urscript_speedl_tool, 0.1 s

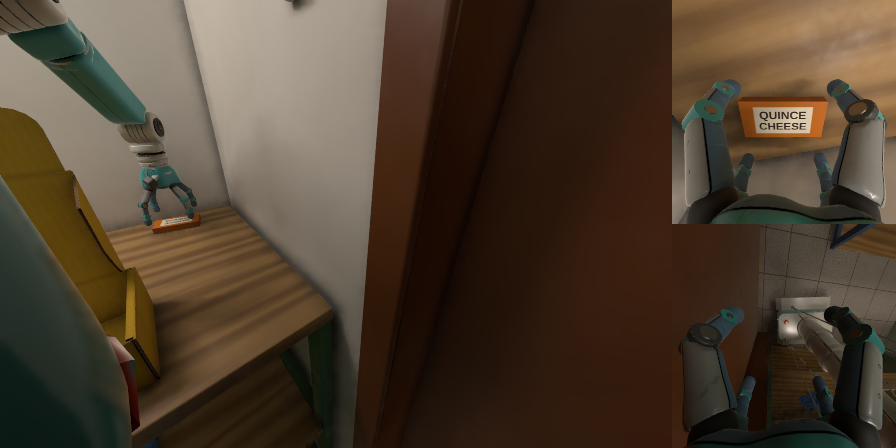R 314 159 -125, -3 99 -12, -100 -3 -2, 109, tips 0 -61 123, 61 0 123, 0 61 123, -62 0 123. L -452 254 567, 0 100 0, -34 0 -94, 116, tips 0 65 123, 65 0 123, 0 -65 123, -64 0 123. Base. Head 43 27. Camera 1153, 0 46 89, 100 0 0

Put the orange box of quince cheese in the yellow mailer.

speedl(in_tool([0.000, 0.000, 0.000, 0.00, 0.00, 0.00]), a=5) # right
rq_move(34) # right
set_thumb([0.000, 0.000, 0.000]) # right
set_index([0.000, 0.000, 0.000]) # right
set_middle([0.000, 0.000, 0.000]) # right
set_ring([0.000, 0.000, 0.000]) # right
speedl(in_tool([0.002, -0.009, 0.072, 0.00, 0.00, 0.00]), a=5) # left
rq_move(21) # left
set_thumb([0.000, 0.000, 0.000]) # left
set_index([0.000, 0.000, 0.000]) # left
set_middle([0.000, 0.000, 0.000]) # left
set_ring([0.000, 0.000, 0.000]) # left
set_base([0.000, 0.000, 0.00])
set_head([0.00, 0.00])
